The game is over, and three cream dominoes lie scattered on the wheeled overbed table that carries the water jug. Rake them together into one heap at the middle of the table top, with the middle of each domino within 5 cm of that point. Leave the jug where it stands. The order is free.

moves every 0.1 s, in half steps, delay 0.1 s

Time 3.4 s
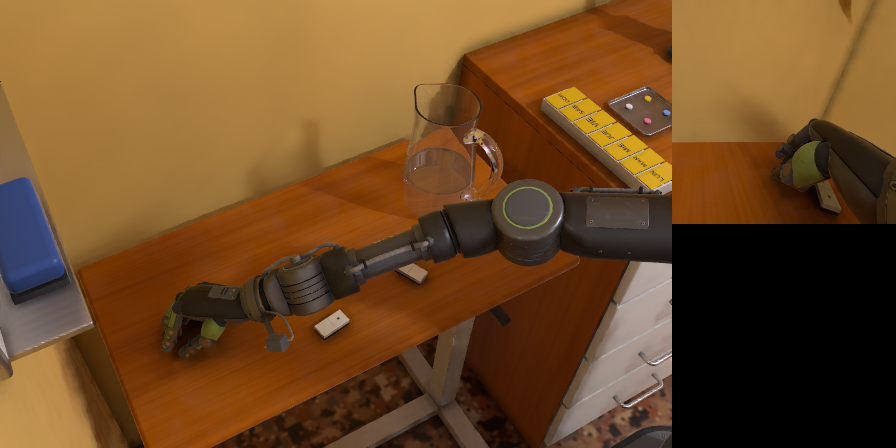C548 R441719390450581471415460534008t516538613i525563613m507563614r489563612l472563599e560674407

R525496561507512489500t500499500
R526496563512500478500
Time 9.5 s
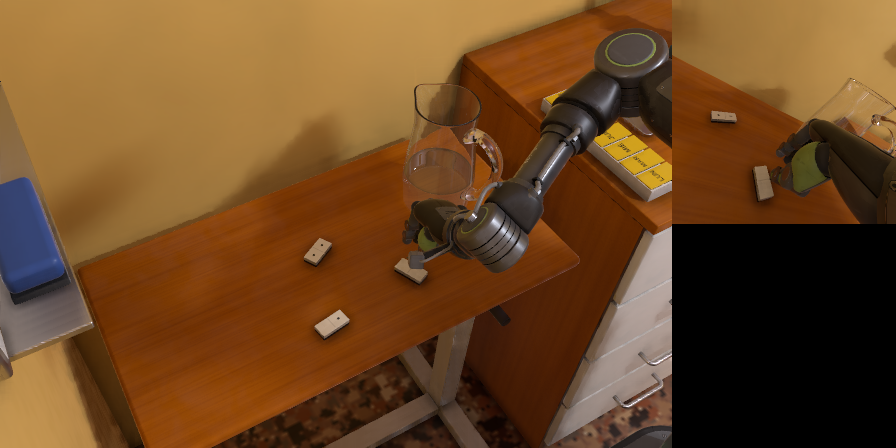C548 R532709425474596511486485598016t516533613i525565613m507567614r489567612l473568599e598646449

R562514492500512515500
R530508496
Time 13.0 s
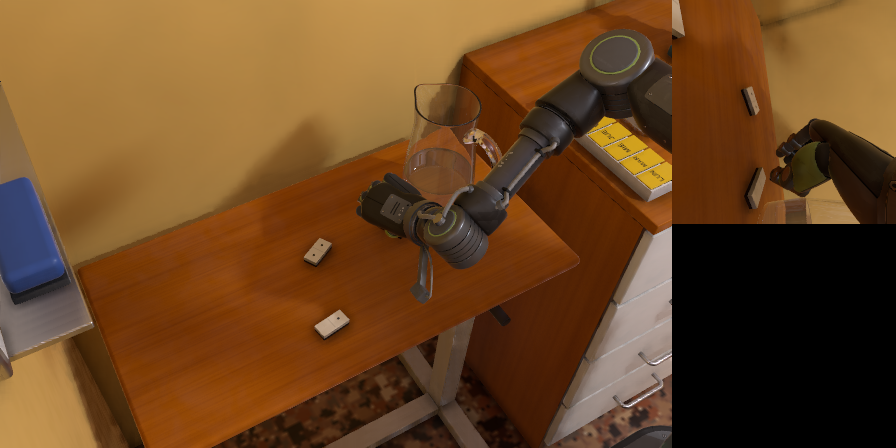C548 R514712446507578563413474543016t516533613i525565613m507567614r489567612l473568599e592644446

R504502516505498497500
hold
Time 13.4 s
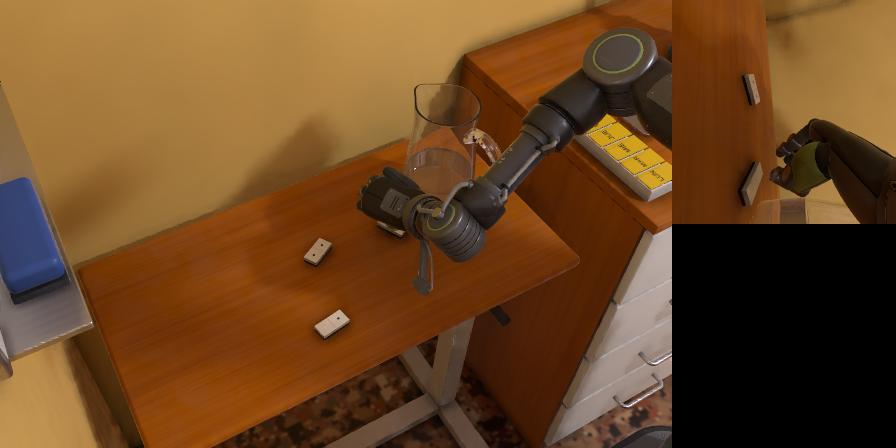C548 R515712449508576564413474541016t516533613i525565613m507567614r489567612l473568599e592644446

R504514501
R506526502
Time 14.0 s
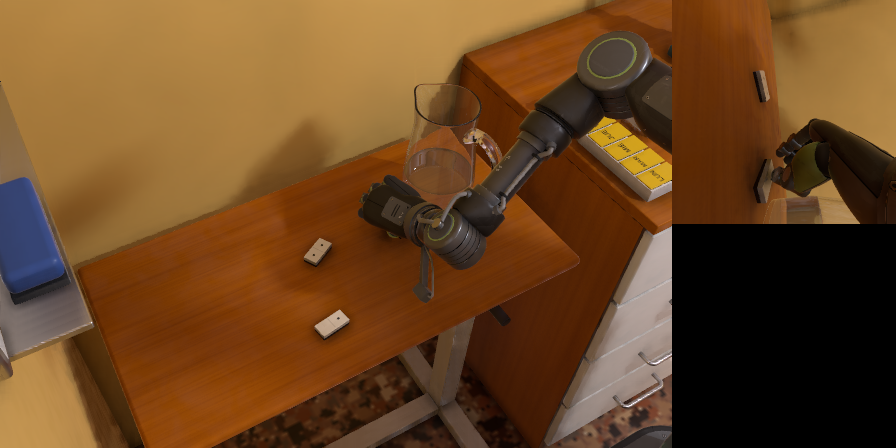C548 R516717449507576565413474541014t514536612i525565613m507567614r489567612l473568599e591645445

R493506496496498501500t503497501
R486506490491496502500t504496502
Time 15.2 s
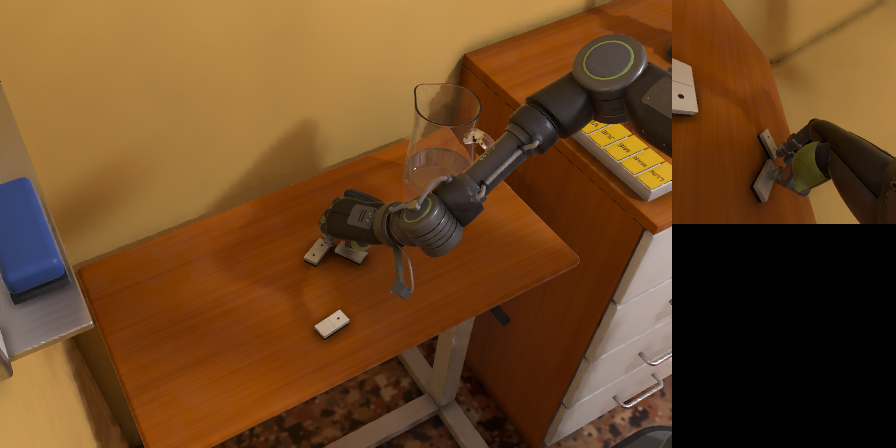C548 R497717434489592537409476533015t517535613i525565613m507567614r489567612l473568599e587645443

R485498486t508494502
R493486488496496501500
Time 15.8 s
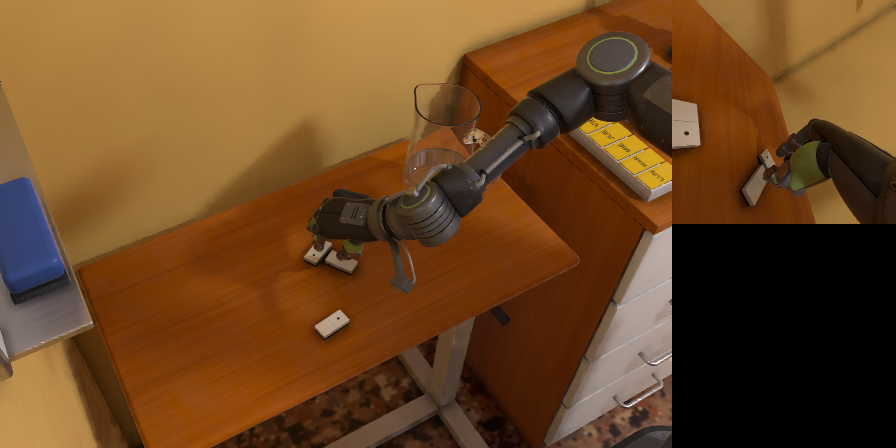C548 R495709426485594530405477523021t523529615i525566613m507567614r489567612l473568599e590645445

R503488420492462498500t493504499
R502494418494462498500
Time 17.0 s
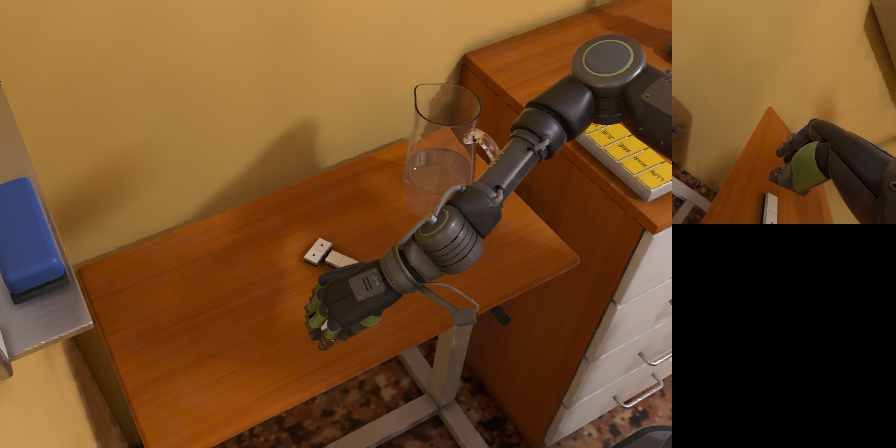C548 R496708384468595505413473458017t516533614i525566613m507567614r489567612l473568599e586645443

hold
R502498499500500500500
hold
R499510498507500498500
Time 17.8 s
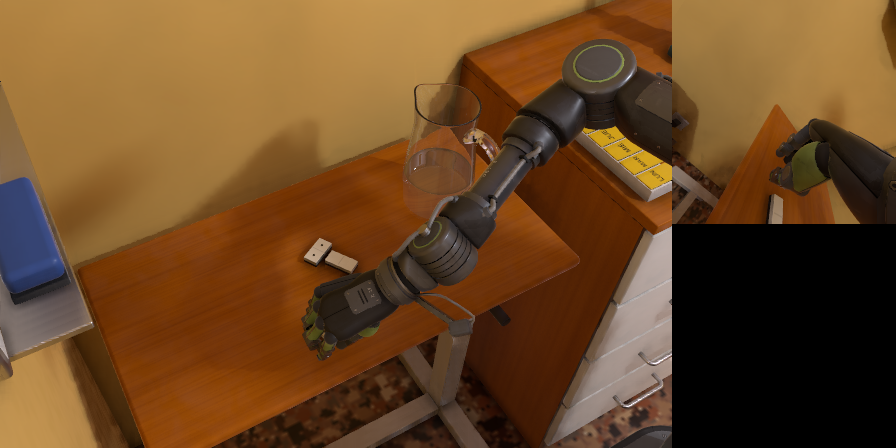C548 R495714384474595516411483457017t516533614i525566613m507567614r489567612l473568599e580645439

R496536515519506491500
R497520526512504495500
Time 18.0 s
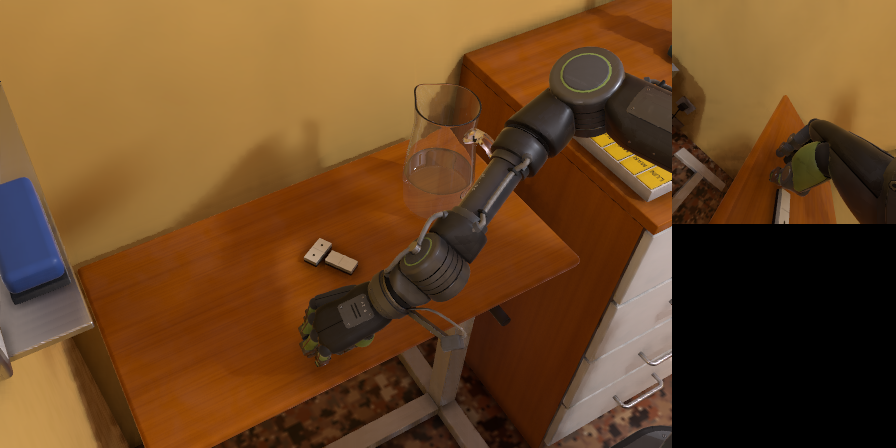C548 R494717385478595523410489458017t516533614i525566613m507567614r489567612l473568599e578646437

R498508537506504500500
R498500547
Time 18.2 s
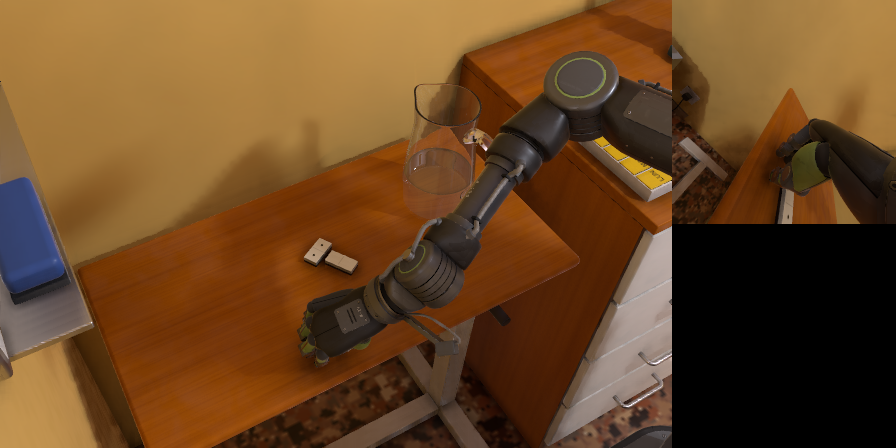C548 R494720388480594528409493459017t516533614i525566613m507567614r489567612l473568599e577646436

R498500553500502500500
R496500561
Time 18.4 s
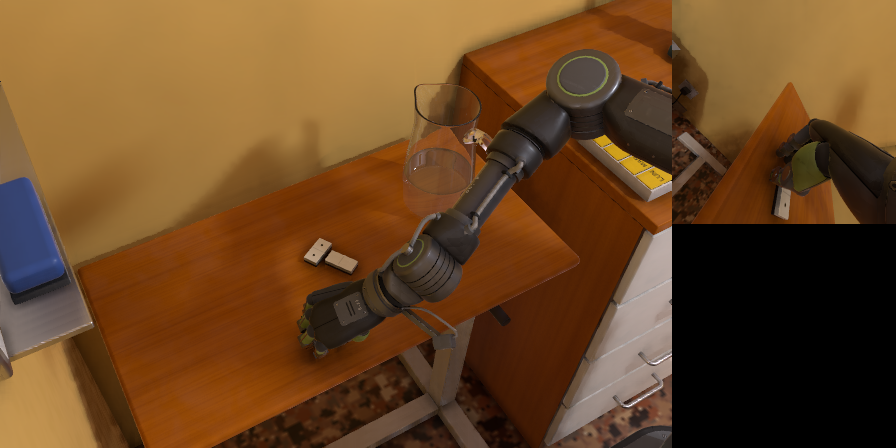C548 R493720393480594529409493460017t516533613i525566613m507567614r489567612l473568599e579646438

R495500565
R495498571
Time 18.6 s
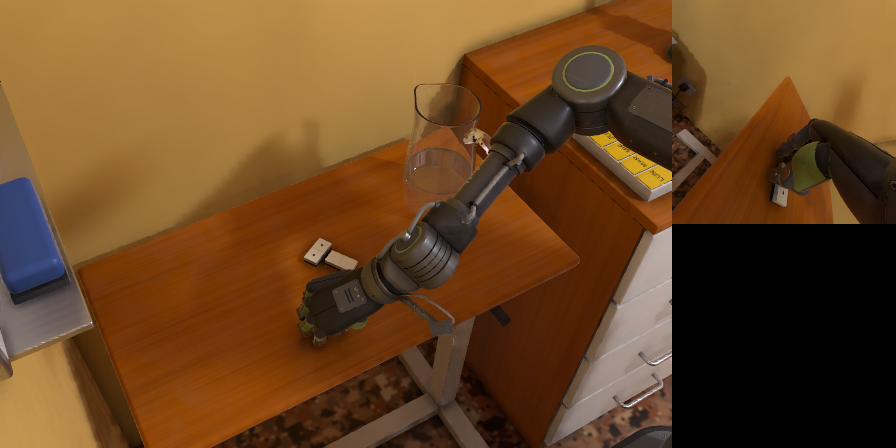C548 R493720398481594529408493460017t516533613i525566613m507567614r489567612l473568599e582645440

R496498578
R494498577
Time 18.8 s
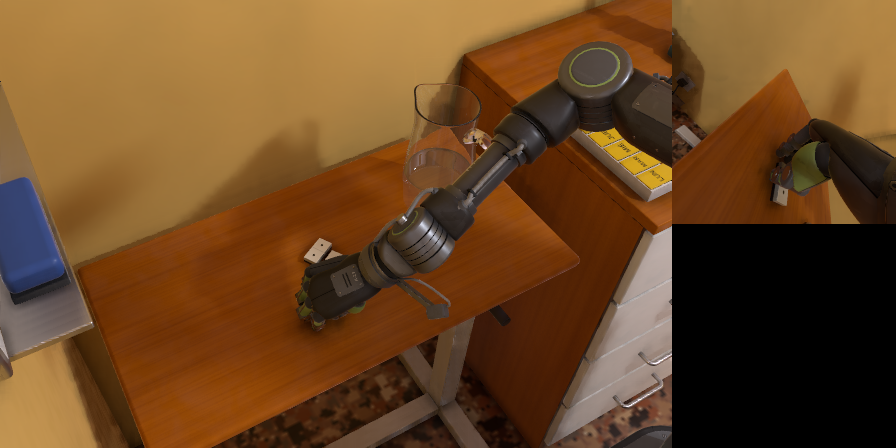C548 R492720403481594529409493460017t516533613i525566613m507567614r489567612l473568599e583645441

R495498571
R496498555
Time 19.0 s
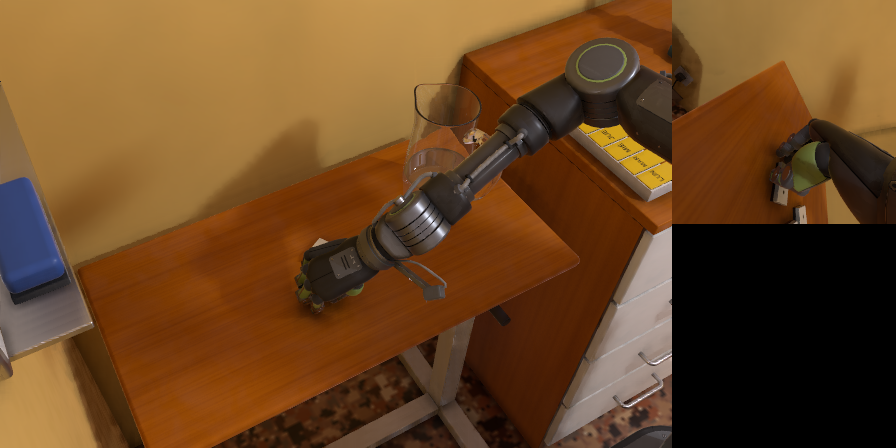C548 R492720413481594529409493460017t516533613i525566613m507567614r489567612l473568599e587645443

R498498539
R498498522
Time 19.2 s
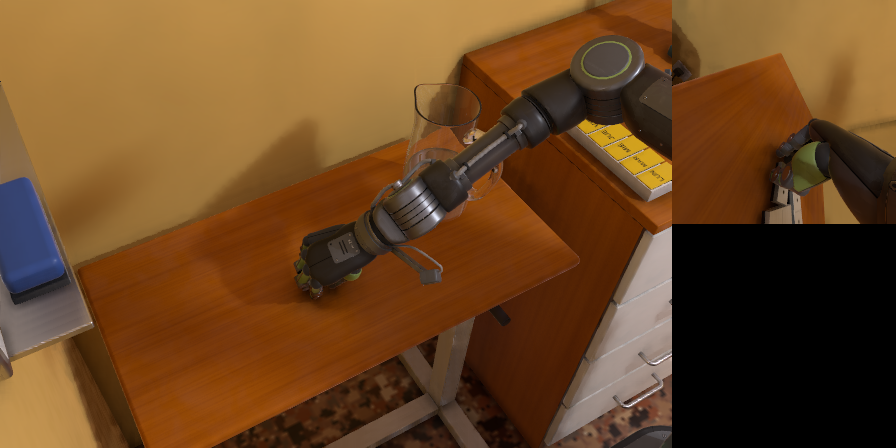C548 R491720418480594529409493460017t516533613i525566613m507567614r489567612l473568599e588645444

hold
R502500501
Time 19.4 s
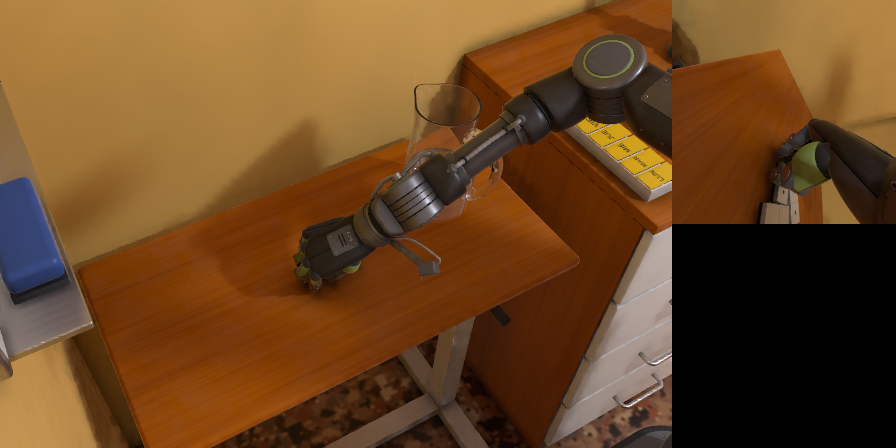C548 R491720420480594529409493460017t516533613i525566613m507567614r489567612l473568599e588645444

hold
hold
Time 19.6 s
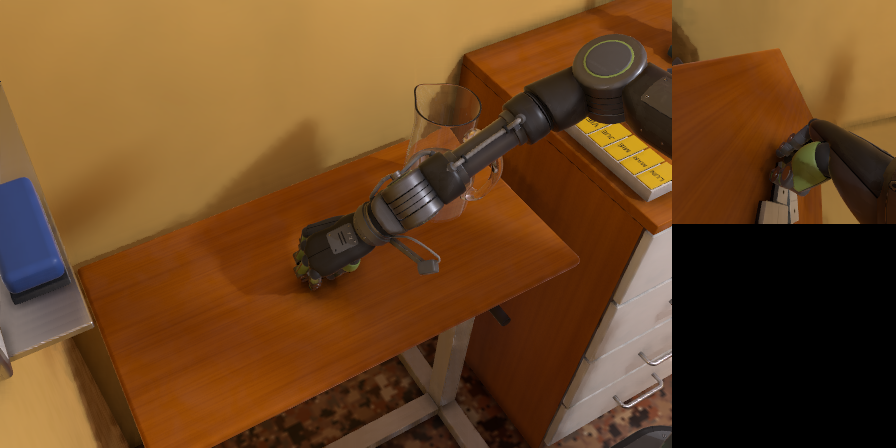C548 R491720420480594529409493460017t516533613i525566613m507567614r489567612l473568599e588645444

hold
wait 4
R503492490
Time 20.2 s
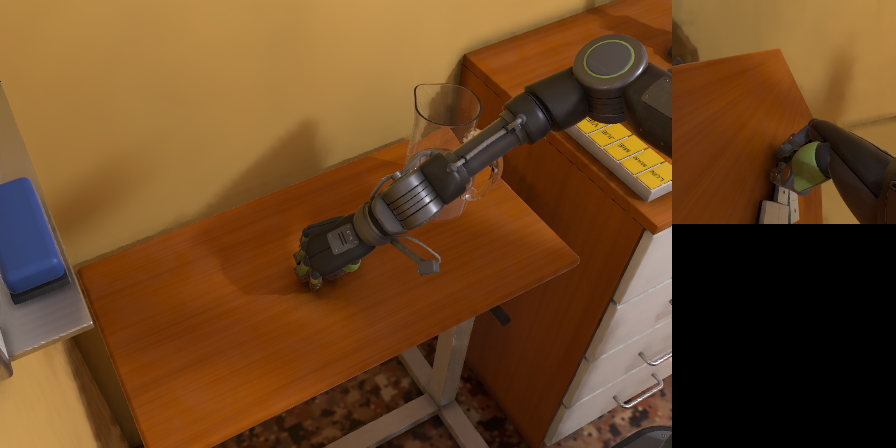C548 R491720420480594529408493460017t516533613i525566613m507567615r489567612l473568599e588645444

R503478482
R502452484
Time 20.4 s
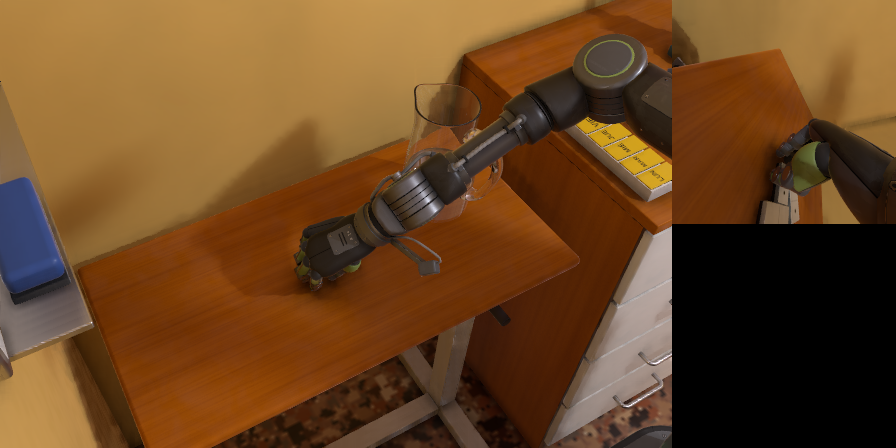C548 R491719419481594529408493460017t516533613i525566613m507567614r489567612l473568599e589645444

R505428491499500502500t500498500i500503501m500502500r500502500l500502500
R509406496495502505500t500492500i500509501m500508500r500508500l500507499
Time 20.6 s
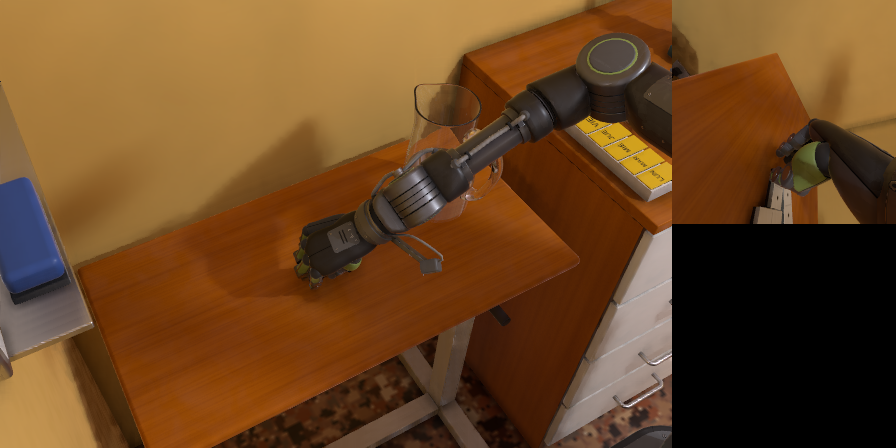C548 R491715418480594529409493460017t516533613i525566613m507567614r489567612l473569599e589645445

R516398496490506506500t500487500i500514501m500512500r500512500l500509499
R526396495485510510500t500483500i500517500m500516500r500512500l500512498e554496523
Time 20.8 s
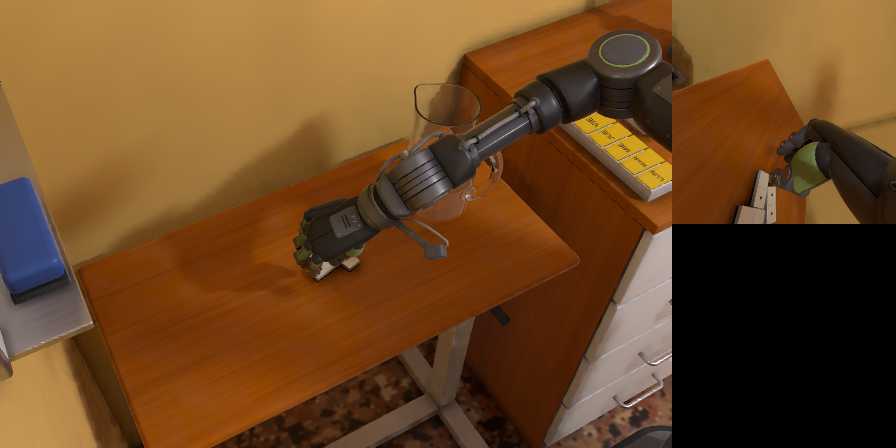C548 R493703418478594526408490462030t516527614i525573614m507573615r489574612l473572599e595645447

R535404493480512513500t500482500i500517499m500518500r500517500l499514497
R543418493475514516500t500481500i500518497m500519500r500520500l499515496
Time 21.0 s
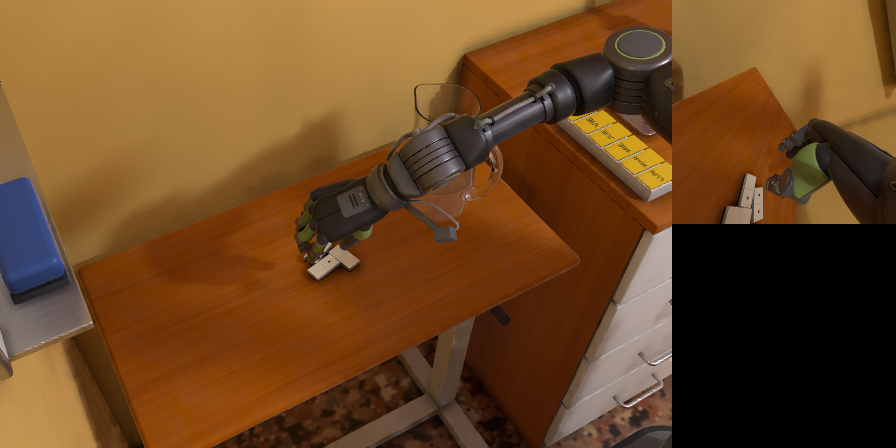C548 R495696417476594523408485465045t516520614i525580614m507581615r489579612l473578598e597645448

R543440493473516515500t500481500i500517496m500517500r500518499l499514495
R539462492475514514500m500512500
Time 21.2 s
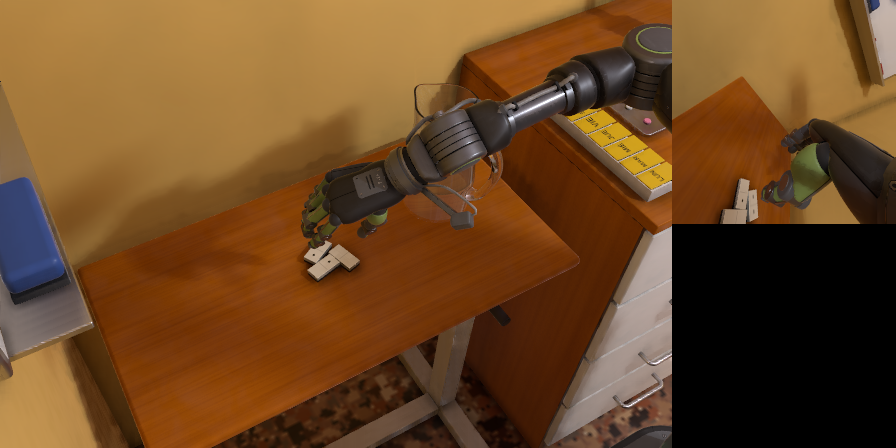C548 R500687416471595515407476473072t516505614i525592612m507595615r489596612l472589595e607646451

R531480492480510511500m500507499r500506498
R518492495488506507500r500503499l499505497
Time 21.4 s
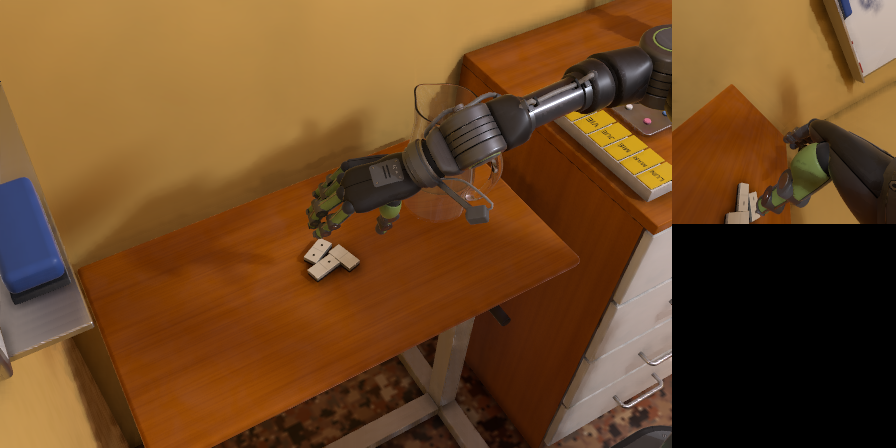C548 R502685416468594510407471477083t516499614i525596611m507600615r489599611l472593593e609646451

Rl499504498
hold
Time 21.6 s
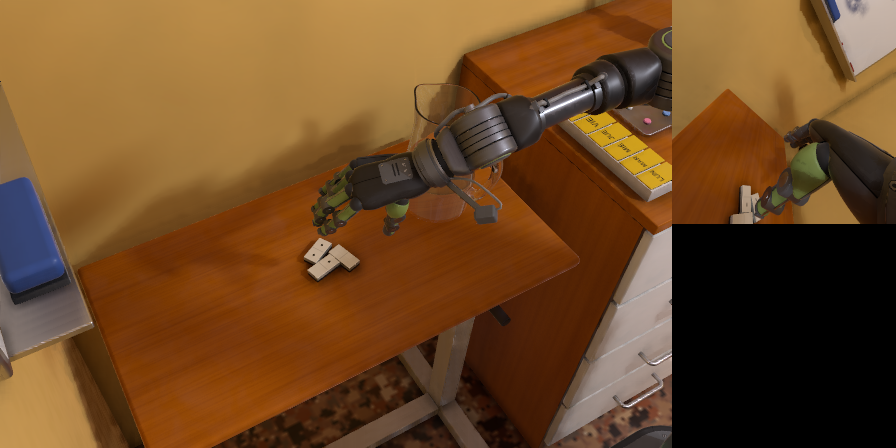C548 R504685415466594507407468480083t516498614i525598611m507602614r489602610l471595592e613647452

R501500498
hold
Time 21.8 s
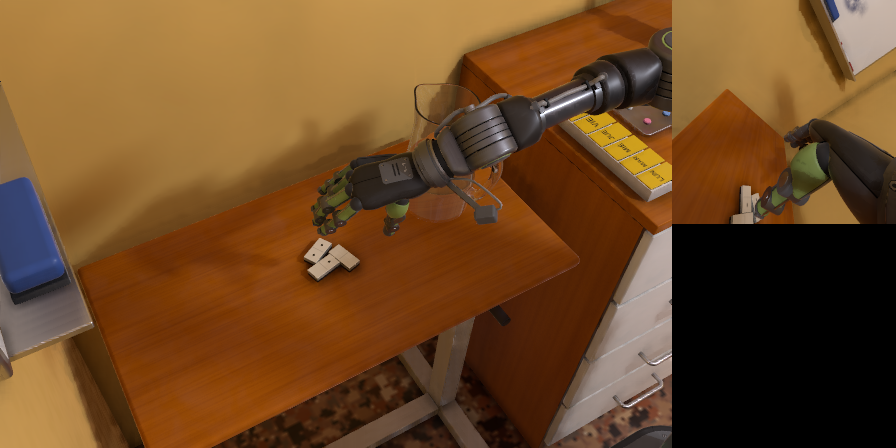C548 R504685415466594507407468480083t516498614i525598610m507602614r489602610l471597591e613647452

hold
hold
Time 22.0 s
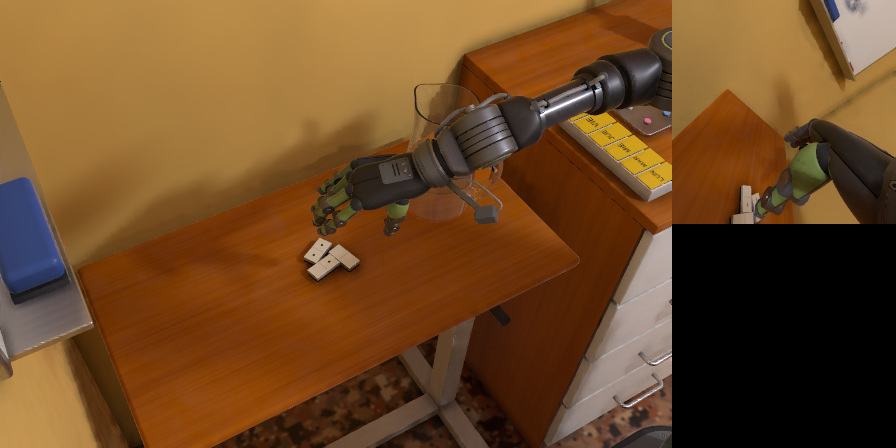C548 R504685415466594507407468480083t516498614i525598610m507602614r489602610l471597591e613647452

hold
hold
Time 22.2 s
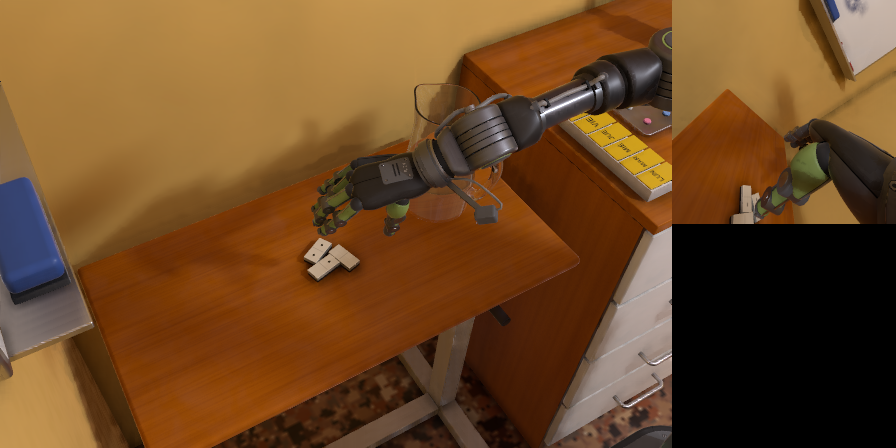C548 R504685415467594507407468480083t516498614i525598610m507602614r489602610l471598591e613647452

hold
hold
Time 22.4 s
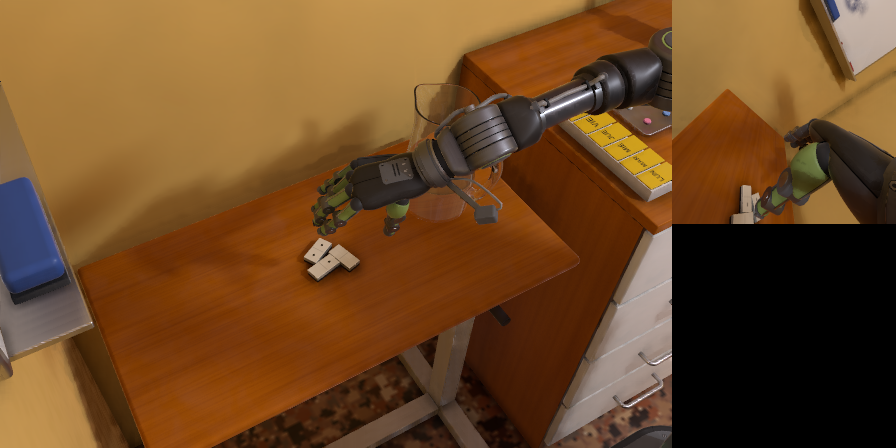C548 R504685415467594507407468480083t516498614i525598610m507602614r489602610l471598591e613647452

done
